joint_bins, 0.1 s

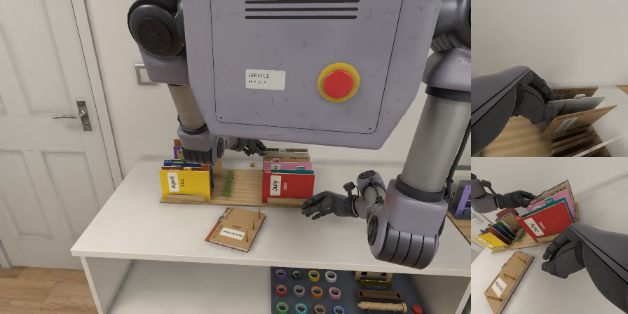R joints -12 -5 93 59 -59 -6, 352 -32 82, -19 86 -47, 98 13 -15, 4, tips 15 37 125, 21 57 125, 5 57 125, -12 57 122, -30 58 110. L joints 23 2 61 52 -43 1, 627 147 125, 13 -75 -64, -99 -16 0, 9, tips 15 -34 124, 22 -59 125, 5 -58 125, -11 -40 66, -27 -38 59. Torso joints 713. Base. Camera -479 -27 690, 86 23 -46, 25 -97 -2

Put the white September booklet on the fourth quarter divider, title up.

128 128 128 128 128 128 12 128 128 128 128 128 128 128 128 128 128 128 128 128 128 128 128 128 128 128 128 128 19 128 126 129 128 130 129 128 131 128 128 128 128 128 128 128 128 128 128 128
